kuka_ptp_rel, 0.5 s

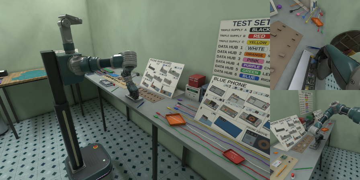R joints 101 46 -129 116 -107 98 -10, 427 -271 24, 2 -6 -100, -14 -99 5, 3, tips 17 34 106, 18 60 108, 7 44 74, -10 40 66, -22 39 59. Torso joints 693. Base. Camera -192 -1189 565, 51 76 -39, 82 -58 -5

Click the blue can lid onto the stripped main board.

PTP_REL {A1 0.47, A2 0.90, A3 -1.57, A4 2.58, A5 -4.98, A6 -1.56, A7 -4.15}
GRIP(4.1)
